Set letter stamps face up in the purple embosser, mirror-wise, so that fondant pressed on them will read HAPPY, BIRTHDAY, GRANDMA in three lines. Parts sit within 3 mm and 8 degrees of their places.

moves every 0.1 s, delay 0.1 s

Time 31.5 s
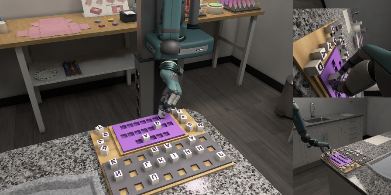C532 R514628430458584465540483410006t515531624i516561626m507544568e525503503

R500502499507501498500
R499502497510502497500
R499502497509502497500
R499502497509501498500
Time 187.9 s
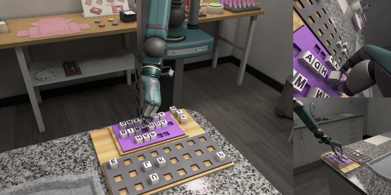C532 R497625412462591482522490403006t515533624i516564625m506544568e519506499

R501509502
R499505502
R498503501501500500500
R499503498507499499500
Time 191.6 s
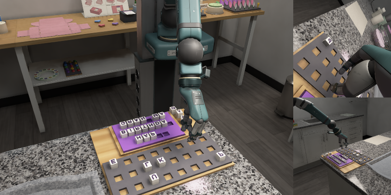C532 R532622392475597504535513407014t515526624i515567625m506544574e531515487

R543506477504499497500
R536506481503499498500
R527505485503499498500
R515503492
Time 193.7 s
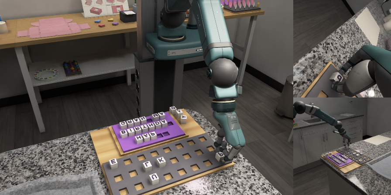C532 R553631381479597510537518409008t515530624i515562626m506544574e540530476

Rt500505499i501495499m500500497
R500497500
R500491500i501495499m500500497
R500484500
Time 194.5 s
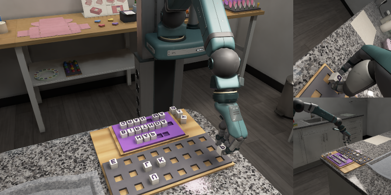C532 R553623381479597510537517409007t515530624i516561626m507544569e539526479

R460491526491498504500
R451493530489498505500
R449497532489499507500
R449502532490499508500
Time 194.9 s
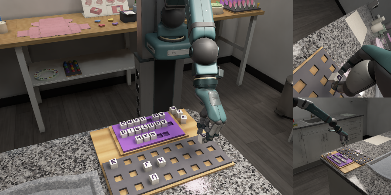C532 R538620390474597497539508408007t515530624i516561626m507544568e534514488

R449506532490500508500
R453508529491500508500
R462508523493501507500
R476506514496501505500
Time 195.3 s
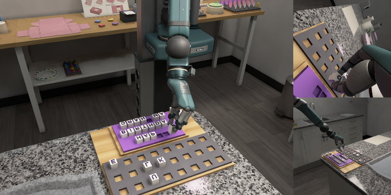C532 R518621402464592483539498408007t515530624i516561626m507544568e527508496

R488504506
hold
hold
hold
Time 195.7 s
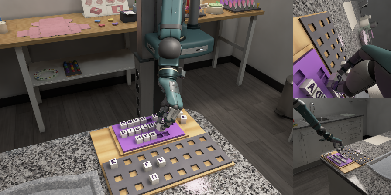C532 R512623406460590480539497408007t515530624i516561626m507544568e525507497

hold
R500506499500501499500
R500513498501502499500
R500514499501501499500
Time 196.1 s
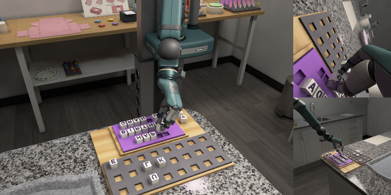C532 R512624406461590481538496408007t515530624i516561626m507544568e525507497

R500509500
R500505502
R500504502
R499503499504501498500
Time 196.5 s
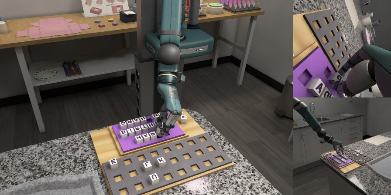C532 R512628406461590481537497407007t515530624i516561626m507544568e524509494

R499503497509502497500
R498503496510502497500
R498502496509502498500
R498502496509502498500
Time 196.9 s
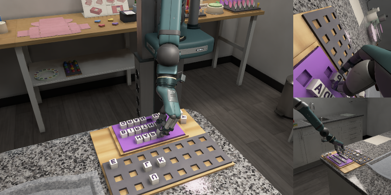C532 R511629405464593492535506407007t515531624i516561626m507544568e524511493

R497502496509502498500
R498502497
R499501499502500500500
R500500500t501505499
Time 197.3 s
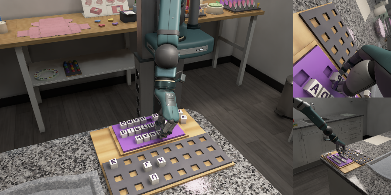C532 R511630404466594502534514407007t515531624i516561626m507544568e523513490

hold
Rt501504499i500496499
Rt500501500i500499500
Rt500499500i500501500
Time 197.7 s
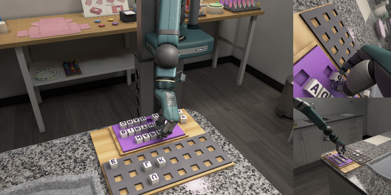C532 R511630404466594502534514407007t515530625i516561626m507544568e523513490

Rt500497500i500503500
Rt500495500i500506500
Rt500495500i500507500m500500502
Rt500498500i499507500m500499504
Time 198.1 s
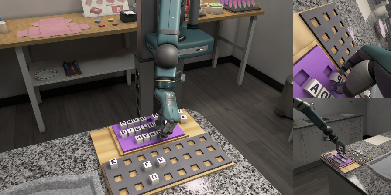C532 R511630404466594502534514407012t515526625i516564625m507544568e523513490

Ri499506500
Rm500499503
R500500500m500500502
Ri500498500
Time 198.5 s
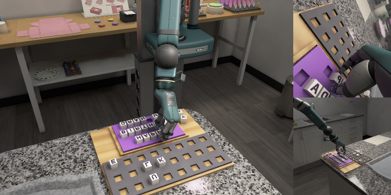C532 R511630404466594502534514407016t515525625i515571625m507543573e523513490

R500499500
R500497500
R500490500
R501484501500501499500i500499500
R507484506503504497500
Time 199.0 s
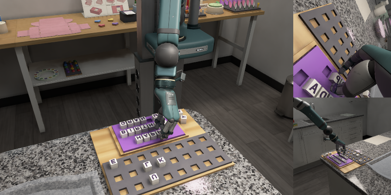C532 R511628404466594502534514407015t515525625i515569625m507543574e524512491

R514489513506508493500
R523492521509513490500
R529493528512517488500
R533497532514520487500
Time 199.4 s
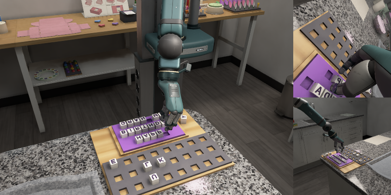C532 R516623409475596512525518405015t515525625i515568625m507543574e525508495

R534502531514520489500
R528505525512517492500
R521506518509512495500
R512504510506507497500
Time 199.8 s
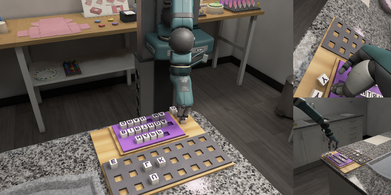C532 R529623422495594533504533406015t515525625i515568625m507543574e529506498

hold
hold
hold
R500509500499499500500
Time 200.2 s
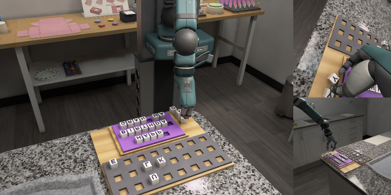C532 R533624425500593538499538407015t515525625i515568625m507543574e530506498

R500518500499498501500
R500520500
R500515500t500506500i500495500
R500508501500500500500
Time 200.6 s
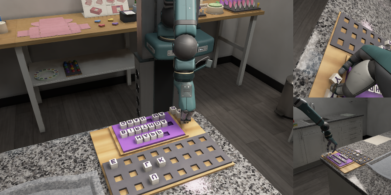C532 R533630425499593537501537407015t515525625i515568625m507543574e530508495

R500503501t500506500i500495500
Ri500494500
Rt500504499i500496499
Rm500500498
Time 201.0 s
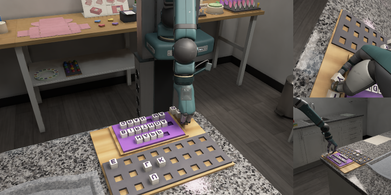C532 R533632425499593537501537407008t515530625i515564626m507543574e530509494

R500499500t501505498m500500497
R500494500m500500497
R500488500i501496499m500500497
R500481500
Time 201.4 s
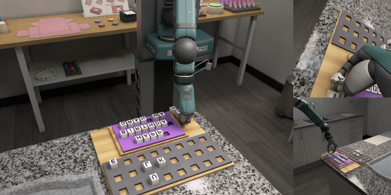C532 R533631425499593537501537407007t515531624i515564626m507543571e530509494

R500477500500499500500t500502500m500500498
R500483498502493502500
R500492496503486503500
R500498493505478505500t500504499
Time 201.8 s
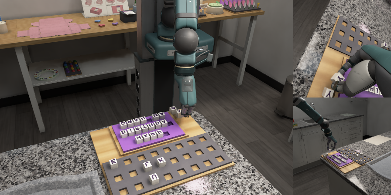C532 R532623425497593538504538408008t515530624i516563626m507544569e530506498

R500499492506472506500
R500498492507468506500
R499499492507466506500
R499499493507465505500
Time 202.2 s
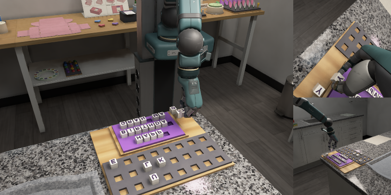C532 R532622422475588540533546418007t515531624i516563625m507544569e531509494

R499499493507464504500
R498499493508464503500
R498500493508464503500
R497501494507465502500
